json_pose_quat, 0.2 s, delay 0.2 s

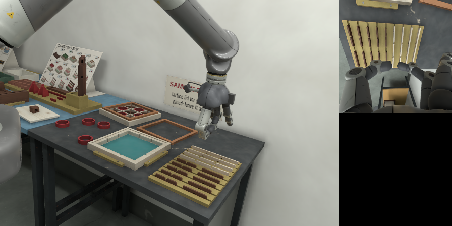R 698 0 129, 7 4 -100, 87 49 9, 11, tips 0 -21 157, 30 121 161, 0 14 159, -30 121 161. Camera 175 -613 447, 49 81 -31, 87 -48 11
{"arm": {"position": [0.698, 0.000, 0.129], "rotation": [0.020, 0.502, 0.864, 0.037], "gripper": 0.011, "thumb": [0.000, -0.021, 0.157], "index": [0.030, 0.121, 0.161], "middle": [0.000, 0.014, 0.159], "ring": [-0.030, 0.121, 0.161]}}

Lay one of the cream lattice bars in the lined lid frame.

{"arm": {"position": [0.701, 0.001, 0.053], "rotation": [0.021, 0.502, 0.864, 0.038], "gripper": 0.012, "thumb": [0.000, -0.019, 0.158], "index": [0.030, 0.125, 0.157], "middle": [0.000, 0.017, 0.160], "ring": [-0.030, 0.125, 0.157]}}
